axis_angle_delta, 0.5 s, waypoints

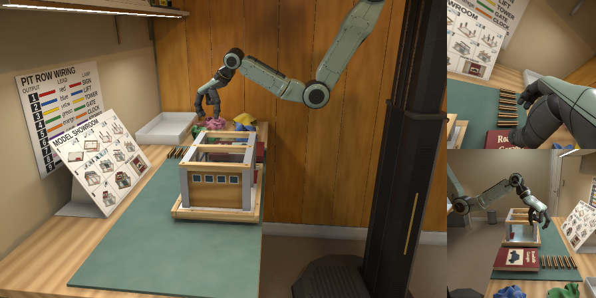R 674 -100 229, 0 2 -100, 84 -54 -1, 59, tips 20 17 149, 31 95 150, 8 95 150, -13 48 80. Base. Camera 511 1240 581, 7 -93 -36, -100 -7 -3

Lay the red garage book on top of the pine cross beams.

position: 1.2 -4.0 -7.3; rotation: -0.03 0.01 -1.00 33.3; gripper: 5.9; thumb: 0.0 0.0 0.0; index: 0.0 0.0 0.0; middle: 0.0 0.0 0.0; ring: 0.0 0.0 0.0
base: 0.0 0.0 0.0
